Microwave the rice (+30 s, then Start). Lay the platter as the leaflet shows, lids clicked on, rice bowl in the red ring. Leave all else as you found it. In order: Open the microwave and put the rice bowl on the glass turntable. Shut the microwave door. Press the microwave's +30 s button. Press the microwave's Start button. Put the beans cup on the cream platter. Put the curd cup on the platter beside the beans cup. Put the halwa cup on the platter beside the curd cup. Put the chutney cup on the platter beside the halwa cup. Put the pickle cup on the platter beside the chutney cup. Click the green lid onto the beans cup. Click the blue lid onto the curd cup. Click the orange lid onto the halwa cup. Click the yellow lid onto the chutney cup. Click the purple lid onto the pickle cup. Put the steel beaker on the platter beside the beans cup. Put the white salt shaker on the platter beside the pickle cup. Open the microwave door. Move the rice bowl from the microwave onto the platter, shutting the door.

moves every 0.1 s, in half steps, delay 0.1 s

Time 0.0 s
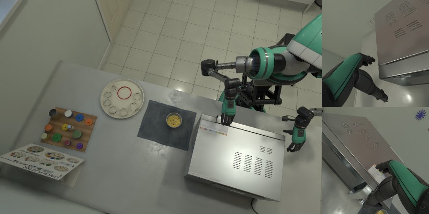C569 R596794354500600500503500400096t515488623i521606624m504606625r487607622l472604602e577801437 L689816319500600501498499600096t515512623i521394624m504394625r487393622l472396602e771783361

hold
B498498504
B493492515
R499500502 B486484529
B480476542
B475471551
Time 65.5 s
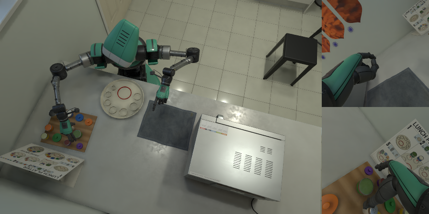C569 R350854342500600500517500401096t515488623i524605625m507606625r490540567l479539560e317825445 L494823381487589457526545585000t533422595i529390621m505460564r490462559l478462554e558827481

hold
hold
hold
hold
hold
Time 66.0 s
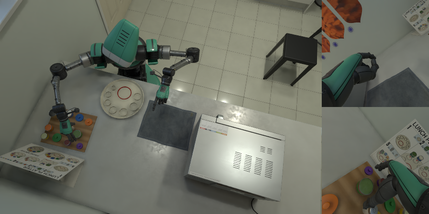C569 R350854342500600500517500401096t515488623i524605625m507606625r490540567l479539560e317825445 L494823381487589457526545585000t533422595i529390621m505460564r490462559l478462554e558827481

hold
hold
hold
hold
hold
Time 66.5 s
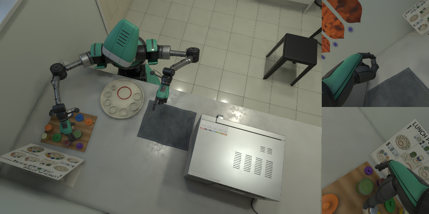C569 R350854342500600500517500401096t515488623i524605625m507606625r490540567l479539560e317825445 L494823381487589456526545585000t533422595i529390621m505460564r490462559l478462554e558827481

hold
hold
hold
hold
hold
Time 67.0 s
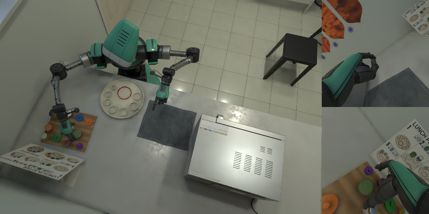C569 R350854343500600500517500401096t515488623i524605625m507606625r490540567l479539560e317825445 L494823381487589456526545585000t533422595i529390621m505460564r490462559l478462554e558827481

hold
hold
hold
hold
hold
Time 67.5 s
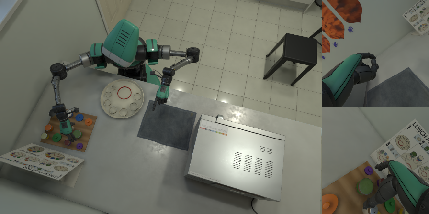C569 R350854343500600500517500401096t515488623i524605625m507606625r490540567l479539560e317825445 L494823381487589456526545585000t533422595i529390621m505460564r490462559l478462554e558827481

hold
hold
hold
hold
hold
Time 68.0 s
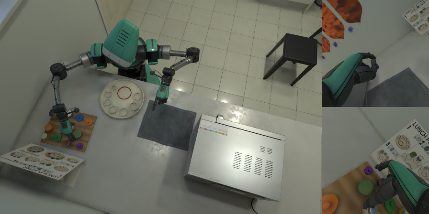C569 R350854343500600500517500401096t515488623i524605625m507606625r490540567l479539560e317825445 L494823381487589456526545585000t533422595i529390621m505460564r490462559l478462554e558827481

hold
hold
hold
hold
hold
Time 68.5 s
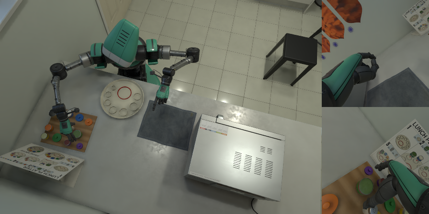C569 R350854343500600500517500401096t515488623i524605625m507606625r490540567l479539560e317825445 L494823381487589456526545585000t533422595i529390621m505460564r490462559l478462554e558827481

hold
hold
hold
hold
hold
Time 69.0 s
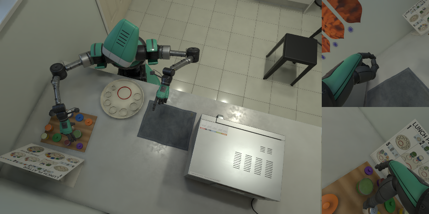C569 R350854343500600500517500401096t515488623i524605625m507606625r490540567l479539560e317825445 L494823381487589456526545585000t533422595i529390621m505460564r490462559l478462554e558827481

hold
hold
hold
hold
hold
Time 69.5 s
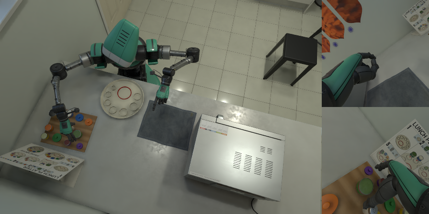C569 R350854343500600500517500401096t515488623i524605625m507606625r490540567l479539560e317825445 L494823381487589456526545585000t533422595i529390621m505460564r490462559l478462554e558827481

hold
hold
hold
hold
hold
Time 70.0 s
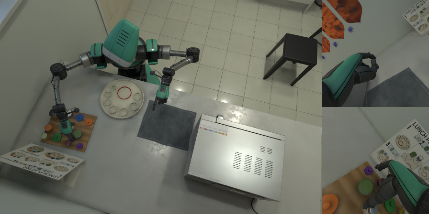C569 R350854343500600500517500401096t515488623i524605625m507606625r490540567l479539560e317825445 L494823381487589456526545585000t533422595i529390621m505460564r490462559l478462554e558827481

hold
hold
hold
hold
hold
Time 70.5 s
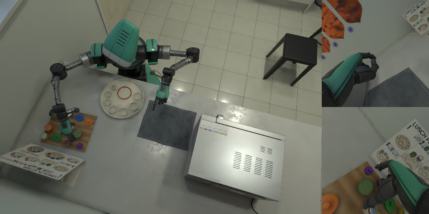C569 R350854343500600500517500401096t515488623i524605625m507606625r490540567l479539560e317825445 L494823381487589456526545585000t533422595i529390621m505460564r490462559l478462554e558827481

hold
hold
hold
R497512501499500502500t500508502i500497501m500497500
R497528501t500514502i500491501m500491500
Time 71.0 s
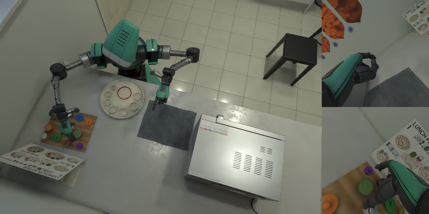C569 R350854342500600500517500401096t515488623i524605625m507606625r490540567l479539560e317825445 L494823381487589456526545585000t533422595i529390621m505460564r490462559l478462554e558827481

R497540503t500517501i500488500m500488500
R497542501t500512500i500490499m500488500
R497542501t500510499i500491499m500488500
R499540502t500511500i500489500m500488500
R499534502i500486500m500488500
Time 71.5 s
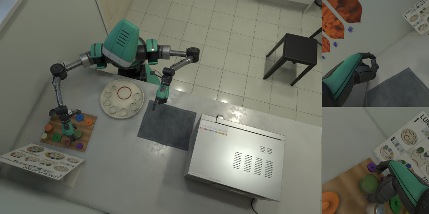C569 R349865343500600500517500401067t515508624i524589625m506589625r490540567l479539560e316828446 L494823381487589456526545585000t533422595i529390621m505460564r490462559l478462554e558827481

R500528500t500506500i500489500m500489500
R500520500t500499500i500500501m500495500
R502516501t501505500i499498500m500499500r500500499
R499512502t502517499i499494500m500496499r500500497l500500498
R499504502t502527496i499488498m500491498l501500497
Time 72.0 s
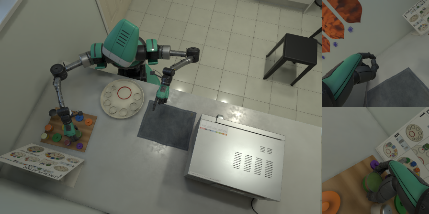C569 R349871343500600500517500401055t515511624i524582626m506581625r490540566l479539560e315830446 L494823381487589456526545585000t533422595i529390621m505460564r490462559l478462554e558827481

Rt502527495i499487498m500489497r500500497
Rt502527494i499485498m500487497r500500497l501501497
Rr500500497
Rr500500497l500500498
Rr500500497l500500498
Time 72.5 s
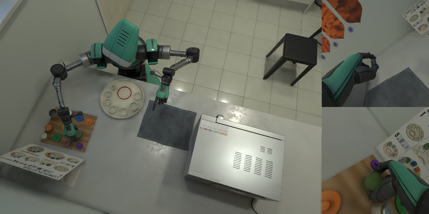C569 R349871343500600500517500401052t515514624i524581625m507581625r490540561l479540555e315830446 L494823381487589456526545585000t533422595i529390621m505460564r490462559l478462554e558827481

R502496501
R507472503r500501497l500501498
R518446509500496500500e503480499
R550448526500490500500e500478504
R582472543500486500500m499487497r500501498l500501498
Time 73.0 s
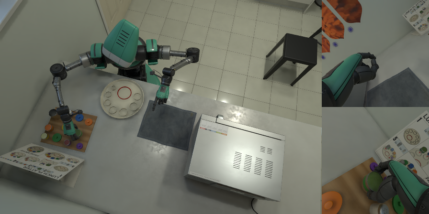C569 R352864344500600500518500402052t515514624i524581625m507581625r490541558l479540553e315829446 L494823381487589457526545585000t533422595i529390621m505460564r490462559l478462554e558827481

R600490552500482500500
R601498555500482500500
R601498555500482500500r499502499
R601498555501482498500e504490495
R601498555501482498500
